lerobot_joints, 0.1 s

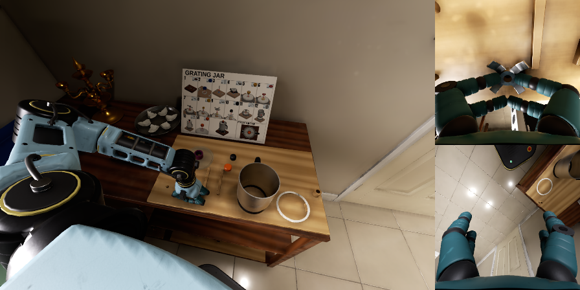R joints 155 60 -116 101 -53 115 161, 365 -299 480, 0 0 -100, 48 88 0, 112, tips 19 -66 131, 19 66 131, -19 66 131, -19 -66 131. L joints 68 77 -109 130 -122 64 -12, 297 274 6, 0 0 -100, 28 -96 0, 16, tips 19 16 108, 19 -16 108, -19 -7 103, -19 7 103. Torso joints 709. Base. Head 33 49. Camera 118 43 626, 55 36 -75, 54 -84 0
{"right_j1.pos": 154.9, "right_j2.pos": 60.1, "right_j3.pos": -115.6, "right_j4.pos": 101.0, "right_j5.pos": -53.4, "right_j6.pos": 115.3, "right_j7.pos": 160.8, "right_grip.pos": 100, "right_thumb_x.pos": 18.6, "right_thumb_y.pos": -65.9, "right_thumb_z.pos": 131.2, "right_index_x.pos": 18.6, "right_index_y.pos": 65.7, "right_index_z.pos": 131.2, "right_middle_x.pos": -18.6, "right_middle_y.pos": 65.8, "right_middle_z.pos": 131.2, "right_ring_x.pos": -18.6, "right_ring_y.pos": -65.7, "right_ring_z.pos": 131.2, "left_j1.pos": 68.3, "left_j2.pos": 76.9, "left_j3.pos": -109.4, "left_j4.pos": 129.9, "left_j5.pos": -122.2, "left_j6.pos": 63.6, "left_j7.pos": -12.1, "left_grip.pos": 15, "left_thumb_x.pos": 18.6, "left_thumb_y.pos": 16.3, "left_thumb_z.pos": 108.3, "left_index_x.pos": 18.6, "left_index_y.pos": -16.2, "left_index_z.pos": 108.3, "left_middle_x.pos": -18.6, "left_middle_y.pos": -7.1, "left_middle_z.pos": 103.5, "left_ring_x.pos": -18.6, "left_ring_y.pos": 6.9, "left_ring_z.pos": 103.3, "t1.pos": 708.8, "forward.pos": 0.0, "left.pos": 0.0, "turn_left.pos": 0.0, "pan.pos": 32.8, "tilt.pos": 48.7}

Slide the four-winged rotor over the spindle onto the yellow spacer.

{"right_j1.pos": 154.8, "right_j2.pos": 60.1, "right_j3.pos": -115.6, "right_j4.pos": 101.0, "right_j5.pos": -53.4, "right_j6.pos": 115.3, "right_j7.pos": 160.8, "right_grip.pos": 100, "right_thumb_x.pos": 18.6, "right_thumb_y.pos": -65.8, "right_thumb_z.pos": 131.2, "right_index_x.pos": 18.6, "right_index_y.pos": 65.7, "right_index_z.pos": 131.2, "right_middle_x.pos": -18.6, "right_middle_y.pos": 65.7, "right_middle_z.pos": 131.2, "right_ring_x.pos": -18.6, "right_ring_y.pos": -65.7, "right_ring_z.pos": 131.2, "left_j1.pos": 68.3, "left_j2.pos": 76.9, "left_j3.pos": -109.4, "left_j4.pos": 129.9, "left_j5.pos": -122.2, "left_j6.pos": 63.6, "left_j7.pos": -12.1, "left_grip.pos": 1, "left_thumb_x.pos": 18.6, "left_thumb_y.pos": 11.3, "left_thumb_z.pos": 105.7, "left_index_x.pos": 18.6, "left_index_y.pos": -7.7, "left_index_z.pos": 103.9, "left_middle_x.pos": -18.6, "left_middle_y.pos": -8.6, "left_middle_z.pos": 104.8, "left_ring_x.pos": -18.6, "left_ring_y.pos": 9.5, "left_ring_z.pos": 105.2, "t1.pos": 708.9, "forward.pos": 0.1, "left.pos": -0.2, "turn_left.pos": 0.0, "pan.pos": 32.8, "tilt.pos": 48.7}
